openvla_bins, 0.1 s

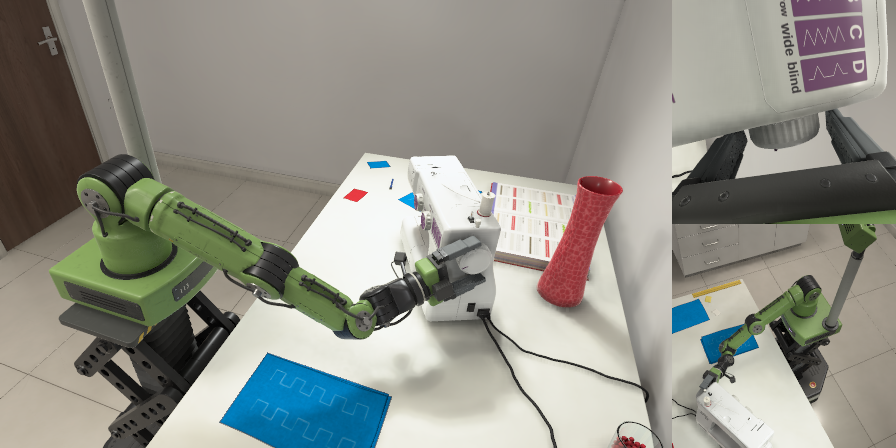R 290 78 910, 91 -40 10, -28 -78 -55, 90. Camera 788, 0 -83 -56

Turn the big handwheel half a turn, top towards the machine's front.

128 128 128 128 123 135 244
